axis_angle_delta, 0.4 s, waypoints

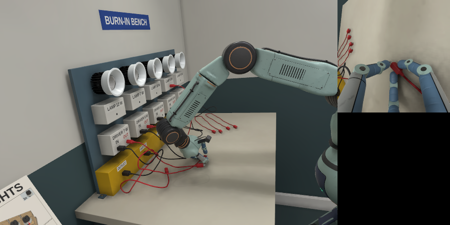R 475 3 819, -27 -66 -70, 27 64 -72, 20, tips 0 -18 146, 16 9 147, -16 9 146. Base. Camera 180 926 1298, 41 -87 -27, -91 -39 -13

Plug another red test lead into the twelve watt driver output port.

position: 0.0 0.1 -0.6; gripper: 1.1; thumb: 0.0 0.8 0.0; index: -0.2 -0.2 0.0; middle: 0.2 0.0 0.0
base: 0.0 0.0 0.0
